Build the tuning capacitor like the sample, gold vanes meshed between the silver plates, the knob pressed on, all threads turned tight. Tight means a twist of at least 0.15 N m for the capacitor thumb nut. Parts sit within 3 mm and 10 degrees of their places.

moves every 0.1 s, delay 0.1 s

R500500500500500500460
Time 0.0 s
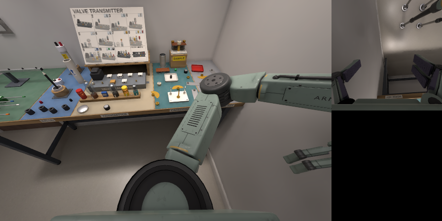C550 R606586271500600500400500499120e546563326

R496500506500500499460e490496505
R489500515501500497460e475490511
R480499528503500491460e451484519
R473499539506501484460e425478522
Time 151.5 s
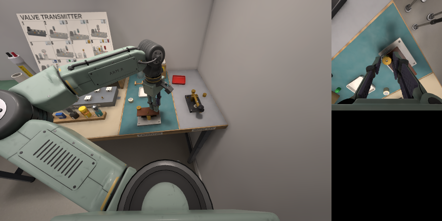C550 R489600344500600500462500407030e423546282

R500500500500494500500
R500500500500517500500
R500500500500535500500
R500500500500545500500e496519507
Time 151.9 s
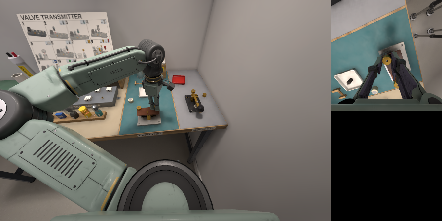C550 R490600343500600500462499407022e423548283

R500500500500549500500
R500500500500548500500e498518507
R500500500500549500500e499512505
R500500500500549500500e500500500
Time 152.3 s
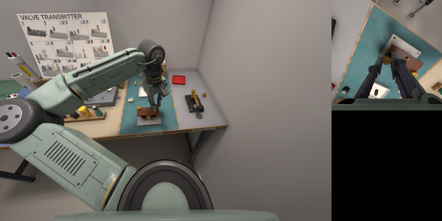C550 R490600344500600500411500455021e422555286

R499500499500549500500e500501500
R499500499500549500500e500499499
R499500499500548500500e500499499
R499500500500548501500e500501501
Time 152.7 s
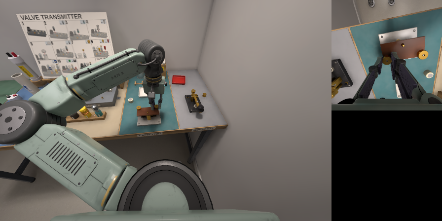C550 R490601343500600500403500525021e422555286

R499500500500549501500e500497499
R498500500500549500500e500499499
R498500500500548500500e500499499
R498500500500547501500e500498499
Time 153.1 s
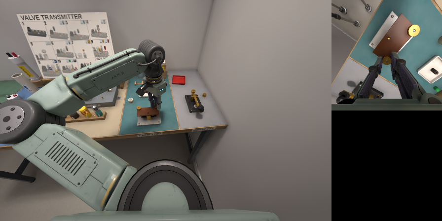C550 R490601343500600500444500583021e422555286

R498500500500539501500
R498500500500530500500e499506501
R499500501500521500500e500500500
R500500500500499500500e500500500
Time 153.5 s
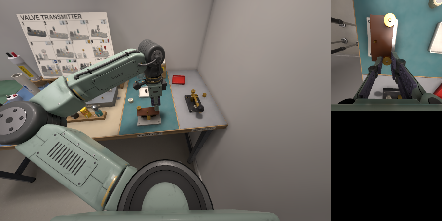C550 R490601343500600500492500600021e422556286

hold
hold
hold
hold
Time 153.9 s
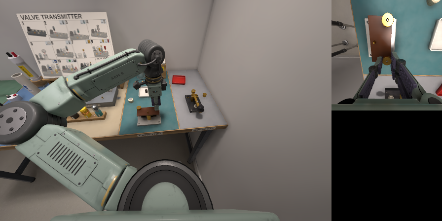C550 R490601343500600500488500599020e422557286

R500500500500502500500
R500500500500506500500
R500500500500508500500e500498499
R500500500500507500500e500493497
hold
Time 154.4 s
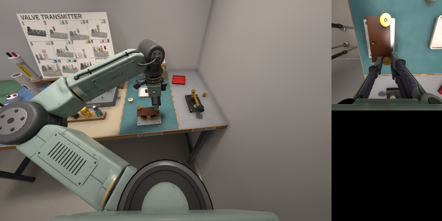C550 R490600343500600500495500600021e422555286

hold
R500500500500502500500
hold
hold
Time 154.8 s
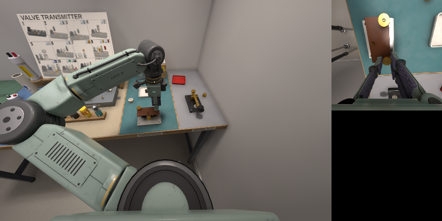C550 R490601343500600500497500600020e422555286

R500500500500501500510
hold
hold
hold
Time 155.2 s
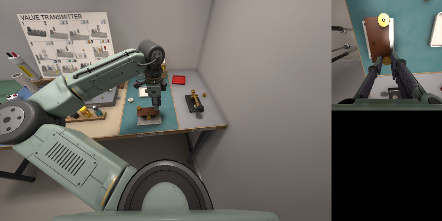C550 R490601343500600500497500600028e422555286

hold
hold
R500491500500501500500
R497482501501504501523
R486479508506513502500
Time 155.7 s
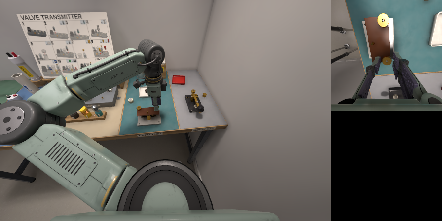C550 R490598343500600500499500600031e422554286

R473482516512522504500e491500480
R461487522518528508500e488494465
R456493525519531513500e487498463
R453498525512532515500e490507475
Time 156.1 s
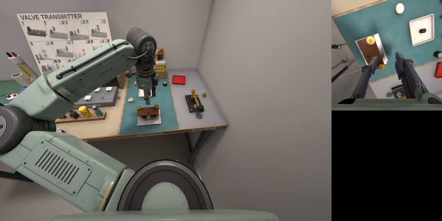C550 R477591351495598520532482593053e418553274

R453502526503531515500e494510489
R455507524497530514500e498507498
R461511521495527513500e499505501
R472515515495521510500
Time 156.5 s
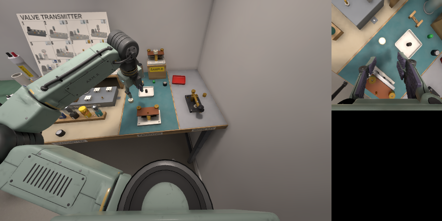C550 R458593361487595528573490568054e416557272

R484516509497515506500
R493513504498510504500
R497508501499505502500
hold
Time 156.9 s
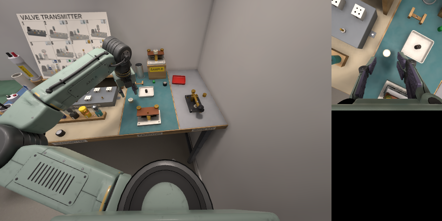C550 R451598364484595526585500552054e416560272

R500501500
hold
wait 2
R498510504500501500488
R496519508
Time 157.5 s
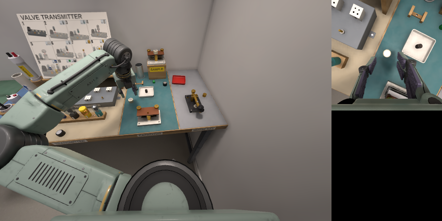C550 R451599365484595527586500551053e416561273

R495524508
R497524506e499510502
R499522503e499507500
R500518501
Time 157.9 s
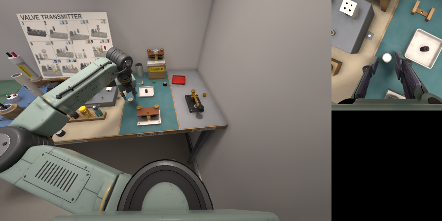C550 R450609368485595526586500551042e415565274

R500512500
R500508499
hold
hold
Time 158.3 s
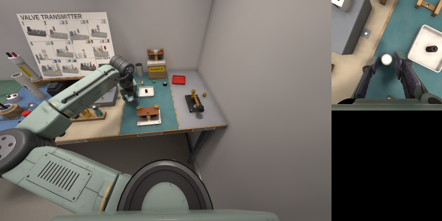C550 R450614367484595526586500551042e415567273

hold
R500500500
R500500500500500500460
R500500500500500500460
R500500500500500500460
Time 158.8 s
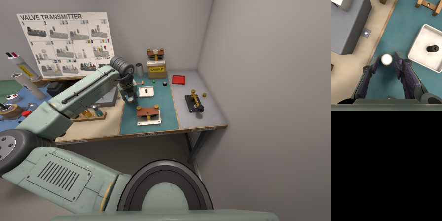C550 R450614367484595527586500551035e415567273

hold
hold
hold
hold
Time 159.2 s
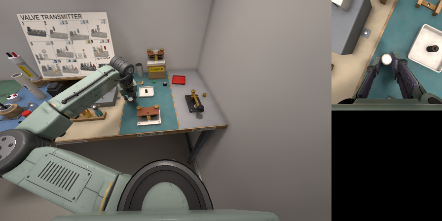C550 R450614367484595527586500551027e415567273

hold
hold
hold
R500491500
